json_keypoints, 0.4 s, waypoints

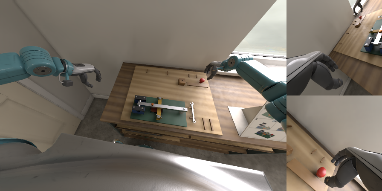R 683 -358 95, 0 0 -100, 100 2 0, 48, tips 15 16 124, 24 78 125, 6 78 125. L 411 320 199, 0 0 -100, -94 34 0, 33, tips 15 -23 124, 23 -70 126, 7 -71 126. Base. Camera 130 12 588, 53 9 -84, 17 -99 0
{"right": {"points": [682.0, -357.8, 214.9, 648.8, -358.9, 94.8, 716.3, -357.5, 95.1], "thumb": [15.2, 15.5, 124.1], "index": [24.0, 78.0, 125.2], "middle": [6.1, 78.2, 125.3]}, "left": {"points": [410.6, 320.4, 319.4, 385.9, 329.4, 199.4, 436.0, 311.3, 199.5], "thumb": [15.1, -22.6, 124.4], "index": [23.5, -70.4, 125.7], "middle": [6.7, -71.3, 125.7]}, "base": [0.0, 0.0, 0.000]}

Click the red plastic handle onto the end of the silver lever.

{"right": {"points": [680.4, -347.3, 165.7, 646.2, -348.3, 45.8, 713.7, -347.6, 45.5], "thumb": [15.2, 15.4, 124.1], "index": [23.9, 78.1, 125.1], "middle": [6.1, 78.2, 125.2]}, "left": {"points": [410.7, 320.6, 319.2, 386.1, 329.6, 199.1, 436.0, 311.6, 199.2], "thumb": [15.0, -22.3, 124.4], "index": [23.4, -70.4, 125.7], "middle": [6.6, -71.5, 125.7]}, "base": [0.0, 0.1, 0.000]}
